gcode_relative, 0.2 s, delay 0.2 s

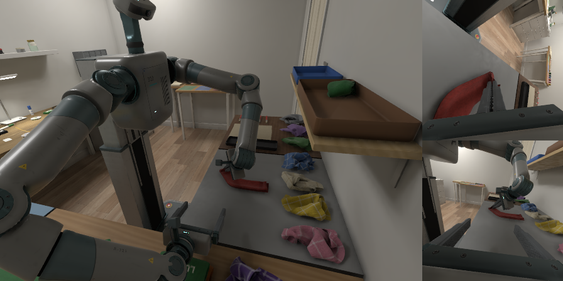R 401 -303 854, 0 97 -24, 100 0 -1, 125. L 410 35 790, -39 63 -67, -35 57 74, 3. Camera 591 -769 1377, -27 85 -46, 96 28 -5

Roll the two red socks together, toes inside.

T2 G91 G1 X0.5 Y0.0 Z-0.4 A-2.1 B-1.7 C0.0 S13.1
